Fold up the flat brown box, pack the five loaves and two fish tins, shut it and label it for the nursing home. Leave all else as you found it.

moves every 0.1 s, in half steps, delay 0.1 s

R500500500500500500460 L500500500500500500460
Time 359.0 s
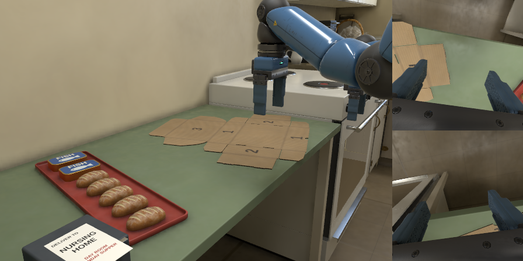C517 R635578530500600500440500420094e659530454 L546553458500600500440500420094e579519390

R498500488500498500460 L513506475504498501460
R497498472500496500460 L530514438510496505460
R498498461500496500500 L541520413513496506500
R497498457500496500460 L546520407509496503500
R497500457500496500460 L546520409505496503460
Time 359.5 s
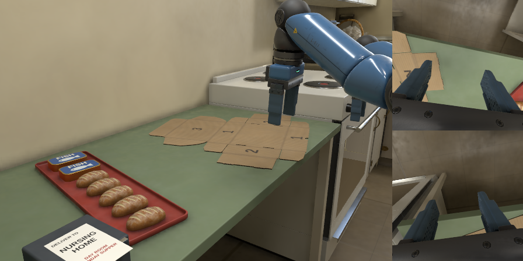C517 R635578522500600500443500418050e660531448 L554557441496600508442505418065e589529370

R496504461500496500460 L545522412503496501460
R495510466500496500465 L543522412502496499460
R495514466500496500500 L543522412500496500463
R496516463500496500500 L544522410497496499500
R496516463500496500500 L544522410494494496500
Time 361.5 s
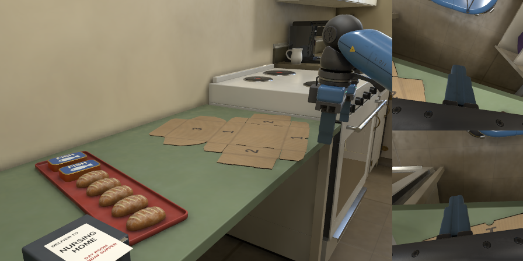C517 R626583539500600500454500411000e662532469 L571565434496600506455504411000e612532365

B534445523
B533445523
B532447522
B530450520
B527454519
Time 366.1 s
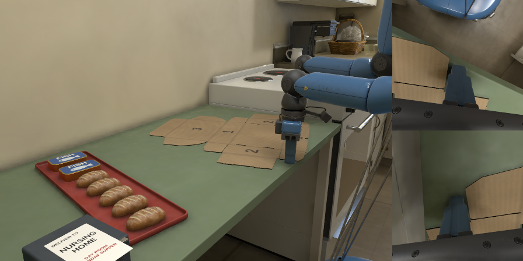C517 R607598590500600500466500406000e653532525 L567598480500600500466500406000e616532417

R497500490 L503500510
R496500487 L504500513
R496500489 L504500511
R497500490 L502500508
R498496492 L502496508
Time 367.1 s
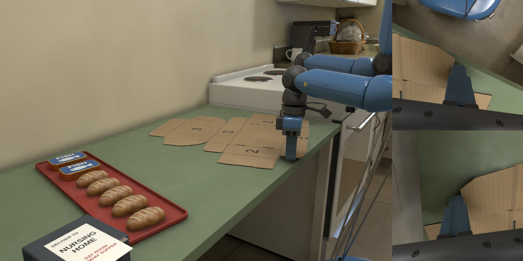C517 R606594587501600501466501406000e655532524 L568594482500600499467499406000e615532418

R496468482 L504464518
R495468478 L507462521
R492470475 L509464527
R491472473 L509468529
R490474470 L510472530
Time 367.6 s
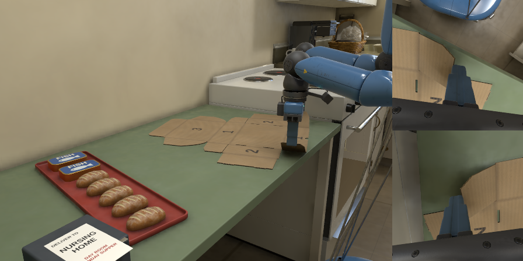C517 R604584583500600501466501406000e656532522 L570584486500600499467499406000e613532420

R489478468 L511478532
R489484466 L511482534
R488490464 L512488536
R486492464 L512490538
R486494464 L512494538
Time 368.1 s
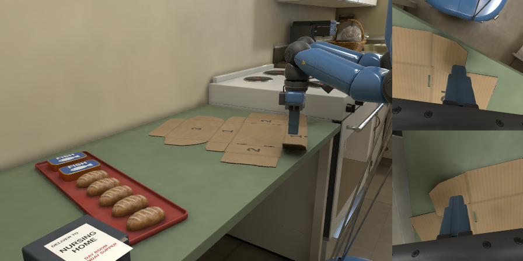C517 R601580574500600500466500406000e659532520 L573580496500600500466500406000e610532425

R488500464 L514500536
R488508462 L514508536
R483518453 L517518545
R480526445 L520526555
R481536447 L518534555
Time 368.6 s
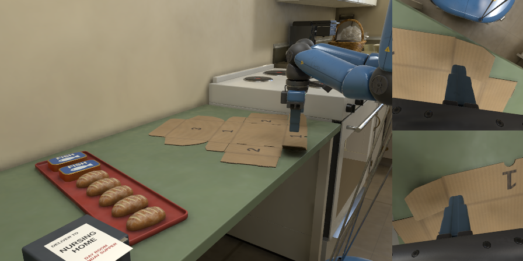C517 R597584561500600500466500406000e663532518 L578584508500600500466500406000e606532434

R485544454 L515542546
R490540470 L512540530
R493532484 L507532516
R497520490 L502520508
R499508496 L501508504
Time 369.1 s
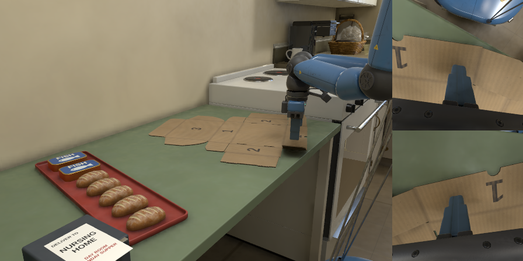C517 R594593554500600500466500406000e665532519 L580593516500600500466500406000e605531440

hold
hold
R506460517 L494460481
R511422534 L484422465
R503418541 L476418464
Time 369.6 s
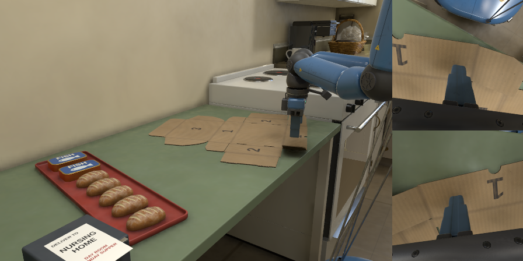C517 R595585558500600500466500406000e665532518 L579585512500600501466501406000e606532437

R488432546 L463434470
R463462560 L434464479
R441492572 L407490486
R431504577 L397504487
R430504575 L397506487
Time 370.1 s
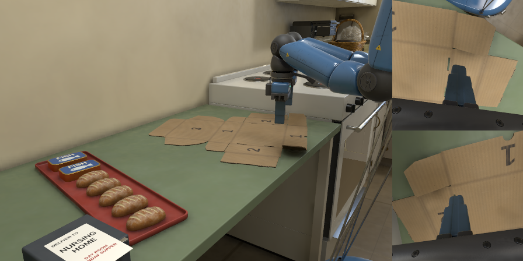C517 R584576575500600499466500406000e647532529 L559576506501600501466501406000e601531439

R431506573 L401508486
R435510572 L403510485
R436518569 L405518485
R434526570 L405526487
R434534570 L406536490
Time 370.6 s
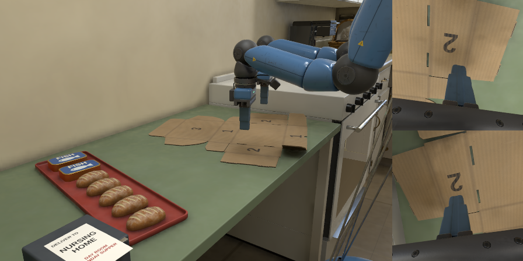C517 R565581595501600499466500406000e627526546 L532581502501600500466501406000e588528446

R438540567 L408540490
R443540558 L419538491
R448536553 L427536490
R462526540 L445528493
R483512520 L473512496
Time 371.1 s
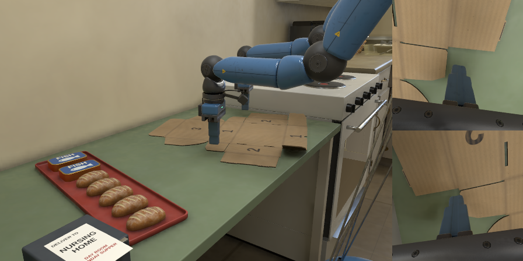C517 R550591610501600499466500406000e609511561 L510591500501600500466500406000e574521452

hold
hold
R501498497
hold
R493508504501498502500 L504508505500498500500
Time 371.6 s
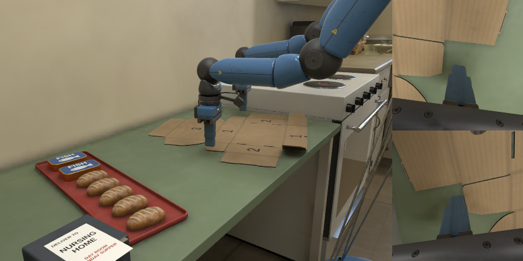C517 R550591611500600500466500406000e609511562 L510591500500600500466500406000e573521453

R483522514503494503500 L510524511500494500500
R482530514503492503500 L513532513500494500500
R489530506504496505500 L508530510500496500500
R496522495504500507500 L504522507
R498512488503500503500 L505508509
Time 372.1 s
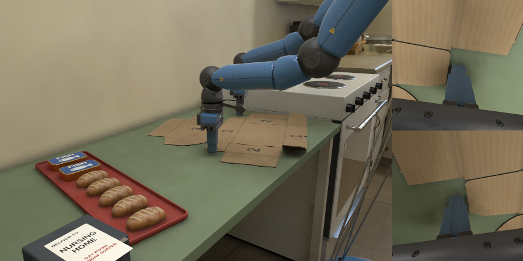C517 R547598613496600503470501405000e605507565 L512598502500600500470500405000e573520455

R496502487500500500500 L504500511
R496502487 L502500512
R498500492499500498500 L501500508
R498496492497498497500 L502496508
R498490492494498496500 L502490506
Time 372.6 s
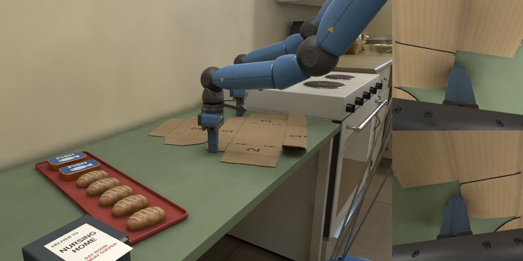C517 R546598611497600503470502405000e605507564 L512598504500600499470499405000e573519456

R497486490494500496500 L502484508
R498478488494500496500 L503478510
R498472486 L504470511
R497470484 L505466515
R496468480 L506464519
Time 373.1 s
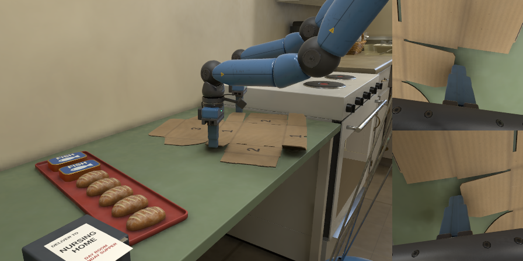C517 R546592611500600501470501405000e605507563 L513593504500600499470499405000e573520455

R494468477 L507466521
R494470475 L506468525
R499484492 L501480510
R511506528 L491502471
R515524548 L485524452
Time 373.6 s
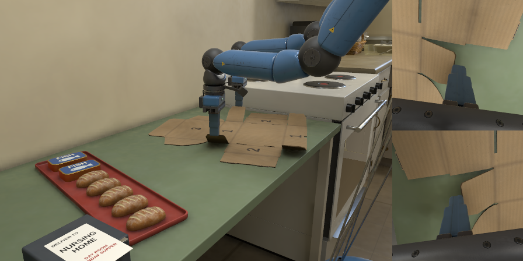C517 R546586610500600500470500405000e607510561 L513586505500600500470500405000e574520455

R507534529 L491536471
R502540506501500502500 L499544492
R499540498504500505500 L501542502
R497532490506500504500 L503532510
R496518480503500501500 L508514518
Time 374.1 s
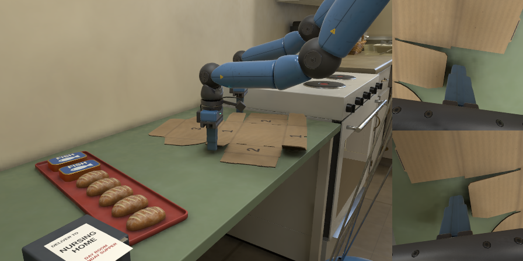C517 R547597613498600502470501405000e605506565 L512597502500600500470500405000e573520454

R496498480497500499500 L506496519
R496478487497500497500 L504478513
R496468489497500497500 L504466511
R495464485 L504464513
R495462478 L506462519
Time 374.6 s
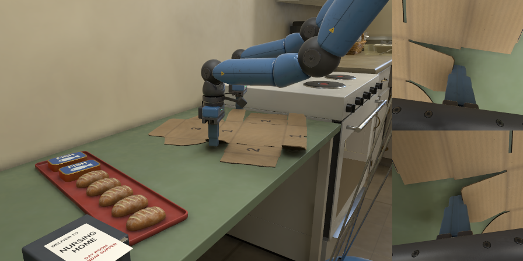C517 R545591609500600500470500405000e606509562 L513591506500600500470500405000e574520456

R493460471 L509460529
R490462463 L512462536
R486466456 L514466544
R483474447 L517472553
R480486437 L520484563
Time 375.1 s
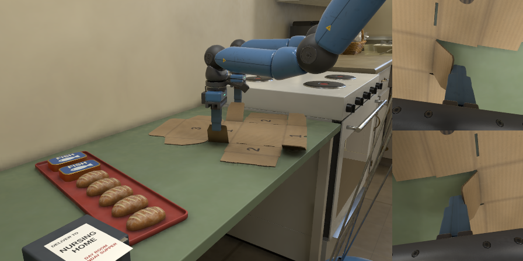C517 R542582599500600500470500405000e608513556 L516582516500600500470500405000e574518459

R479500435 L521500565
R481514435 L521514565
R483528440 L519528559
R485540448 L517540551
R487544460 L513542540
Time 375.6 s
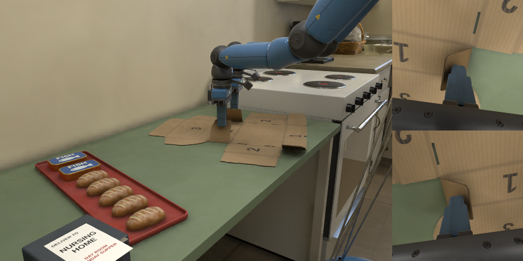C517 R537587581500600500470500405000e608517546 L522587534500600500470500405000e571508474

R492540475 L508538525503500503500
R496528487 L504528513505500503500
R498514492 L502516506
R499504496 L501504502503500501500
R500500500
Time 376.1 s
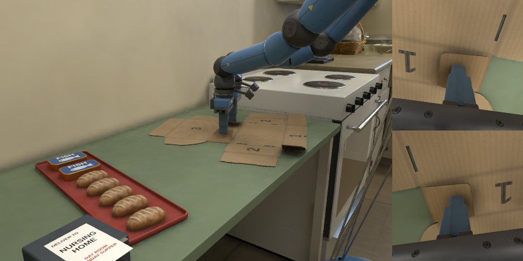C517 R535593577500600500470500405000e607516545 L523593538499600502470502405000e569504479

hold
L500500500
hold
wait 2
R505466515 L495466485497500499500
R510430530 L490430470495500497500
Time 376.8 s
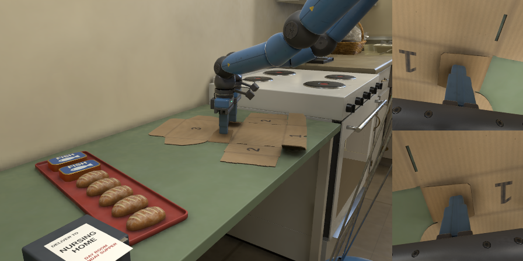C517 R536593577500600500470500405000e607516546 L523593538499600502470502405000e570506476

R521422533 L495422459
R531430532 L506428454
R553452533 L526452439
R581482535 L545482424
R595498534 L557498416
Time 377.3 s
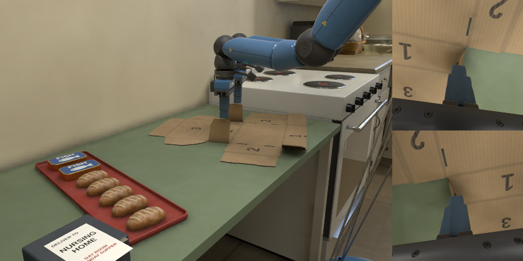C517 R545576587499600500470500405000e617521547 L526576524499600501470501405000e580520461

R597500534 L561500415
R597502532 L562504419
R597508527 L565508422
R595514520 L569512427
R594518511 L573518434
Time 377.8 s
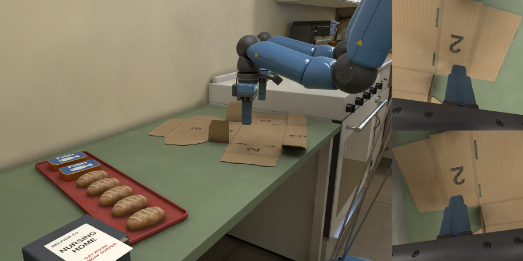C517 R570576595499600500470500405000e631527544 L541576504499600501470500405000e593529444

R596524504 L578522441
R596530498 L579526447
R597532494 L583528450499500498500
R595530494 L583528452
R564522496 L557520467
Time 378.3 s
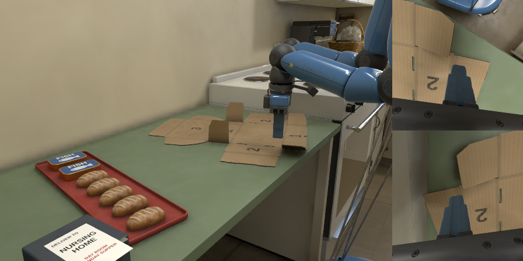C517 R599584596499600500470500405000e649532531 L565583487500600500470500405000e613532420

R525508498 L521508487
L502502499
hold
R498502501
hold
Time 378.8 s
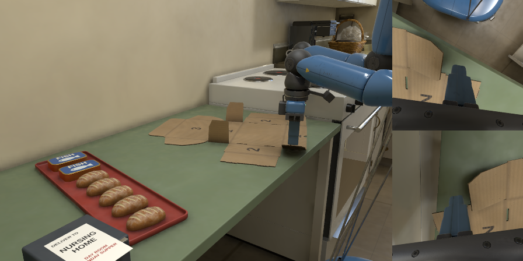C517 R605586595500600500470500405000e650532530 L570585484500600500470500405000e615532418

hold
L501500497
hold
hold
R497530499 L502530508
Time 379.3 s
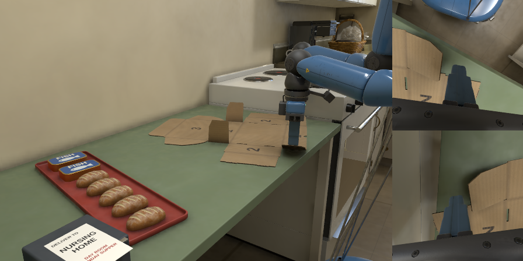C517 R605586595500600500470500405000e650532530 L570585483500600500470500405000e615532418

R498556494 L505556515
R495542485 L507540523
R493510477 L508510525
R495480478 L506484519
R496460480 L505468515
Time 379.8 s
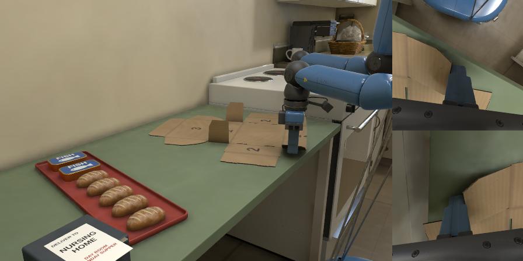C517 R604594592500600500470500405000e652532527 L571593488500600500470500405000e613532420

R492458475 L507462523
R490460470 L510460530
R487464460 L513464540
R484470451 L514470550
R483480440 L517480560
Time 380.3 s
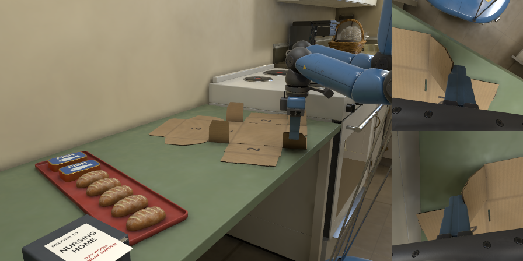C517 R601583583500600500470500405000e655532523 L574583497500600500470500405000e609532427

R479492435 L521492565
R481510435 L521508565
R480524439 L520522563
R482536445 L518534555
R485542454 L514542544
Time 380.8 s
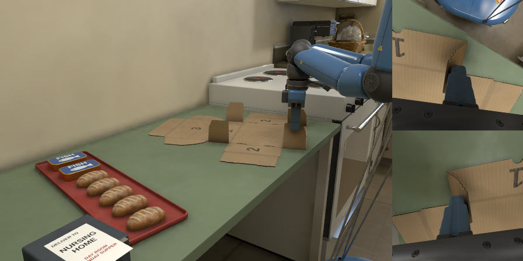C517 R596585566500600501470501405000e661532519 L580584514500600500470500405000e605531440

R492542469 L508540531
R494534481 L506534519
R497520490 L503520510
R499508496 L501508502
L500502500
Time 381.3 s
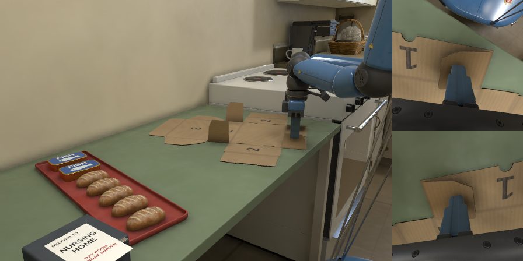C517 R594593559500600500470500405000e663532519 L582593520500600500470500405000e604531444

hold
hold
R506458519 L494458481
R510418539 L486418463
R501416548 L474418458
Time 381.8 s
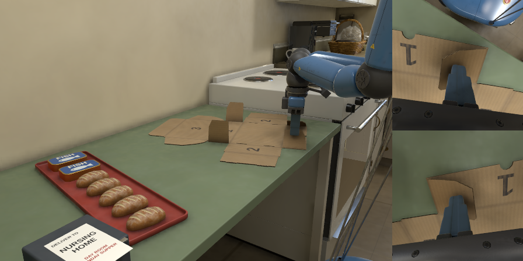C517 R595585564500600500470500405000e661532519 L580584517500600501470501405000e605531440

R487436557 L457436459
R467466574 L431466457
R453492589 L410492456
R447502595 L402504456
R446506593500500500540 L402506456498500501540
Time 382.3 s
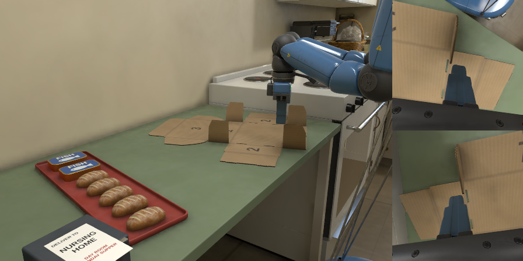C517 R585576585500600499470499405000e644532533 L560576505501600501470501405000e602531438

R449510590500500500540 L407512453501500502540
R455518588498500501540 L411520451503500501540
R459532587497500503540 L416534449504500499540
R464542583495500504537 L421544452506500500540
R468548578492500502500 L428548454508500499538
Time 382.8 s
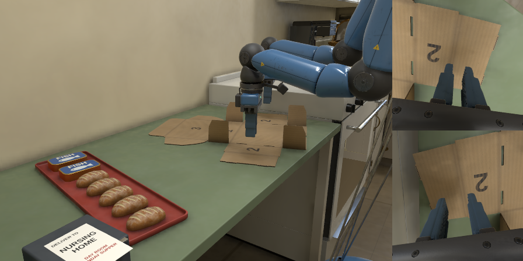C517 R573584609499600496470495405048e628524553 L536584491502600504470504405032e596531437

R471548573492500502500 L435548456508500499500
R481534550497500503500 L454534469506500500500
R494514521 L481514487
hold
hold
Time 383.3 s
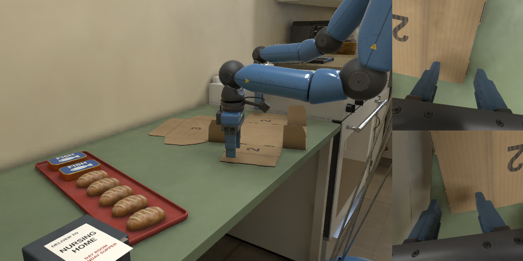C517 R569591620498600492470491405056e620516565 L527591485503600509470509405056e593530437

hold
hold
R498502501
R498502501 L496502501
hold
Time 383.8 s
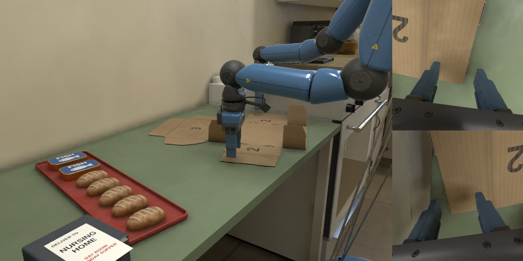C517 R569591620497600492470492405056e620516565 L526591485502600509470509405056e593530437

hold
R501498497500500500512 L504498501499500498512
R512498492 L516498499
R525500486 L527500500500500500500
R532500481 L534500500
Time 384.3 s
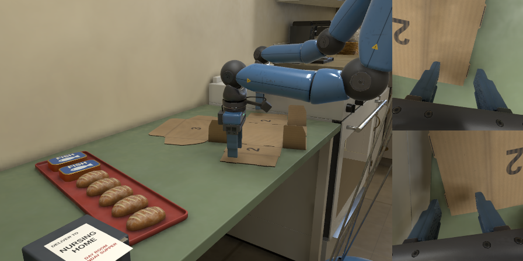C517 R571591618498600492470492405062e623518562 L529591485503600508470509405063e594531436

R530500482 L534500500
R520512485 L525512500
R510526491 L515526501
R502532493 L506530504
R498528494 L502528506
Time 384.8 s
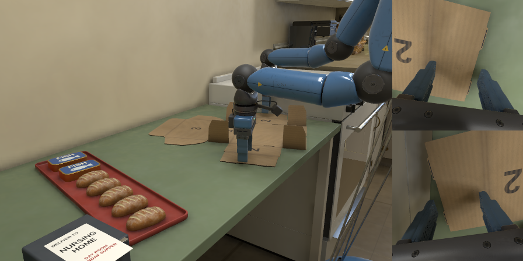C517 R576596615497600492470492405068e627521559 L535596485503600508470509405068e598531434

R495516491 L501516510
R496504487 L504504513
R498502486 L505502515
R497502490 L504502511
R496496493 L501498510
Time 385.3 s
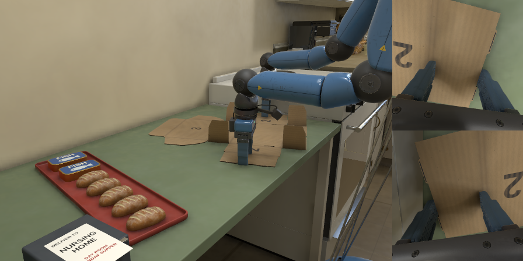C517 R576598613498600493470493405069e627522557 L536597487502600507470507405069e598531435

R498490492 L503490510
R499484490496500501500 L503480510
R498476488 L504472511
R496468482 L505466515
R495468478 L506464519
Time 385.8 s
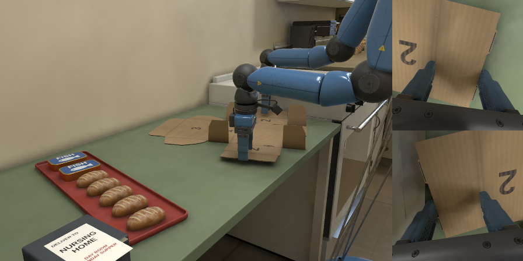C517 R575592612497600494470493405070e628523556 L536592488502600507470507405069e598531435

R496480482 L505476515
R496498489
R499516496 L501512504
R500528500 L500524500
R500532500 L500530500
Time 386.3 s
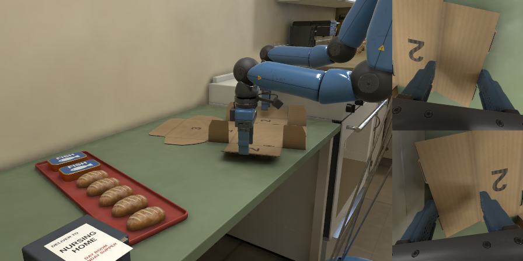C517 R575591612498600494470493405069e628523555 L536591488502600507470507405069e598531435

R501530497 L500528500
R503522501 L498520494
R504516507 L497514490
R502512508 L498512492
R499508503 L499510498
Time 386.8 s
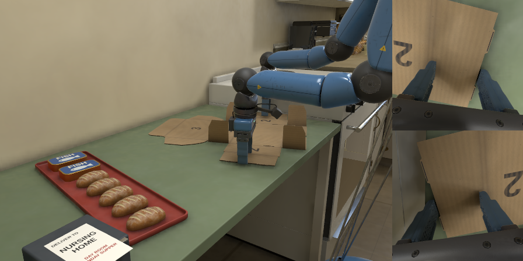C517 R576597614497600492470491405068e627521558 L535597486503600508470509405068e598531434

R498504494 L502504506
R497502490 L503502510
R498496492 L503496510
R498486494 L502486506
R498478492 L502476508
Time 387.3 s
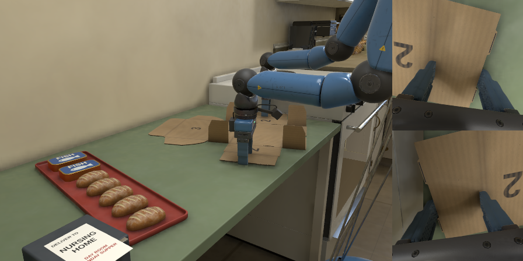C517 R575597613497600492470492405069e627522557 L536597487503600508470508405068e598531435

R496472489 L503470510503500501500
R497468484499500504500 L505468515503500503500
R496468480500500506500 L506466519504500505500
R494472475498500507500 L507466523504500505500
R491474473498500507500 L507470527506500504500
